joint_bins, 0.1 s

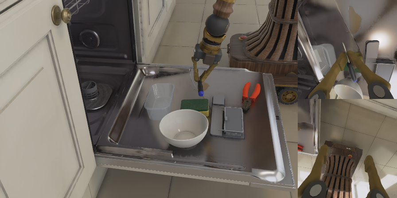R joints 107 7 63 93 106 66 -102, 430 10 328, 0 0 -100, 0 -100 0, 100. L joints 99 49 4 85 23 -3 28, 388 498 90, 23 -4 -97, -96 -17 -22, 2. Torso joints 20. Camera 337 1472 687, 20 -79 -58, -98 -20 -5

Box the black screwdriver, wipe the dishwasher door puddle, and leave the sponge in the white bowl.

128 128 128 128 128 128 128 255 121 124 134 112 134 123 134 0 128
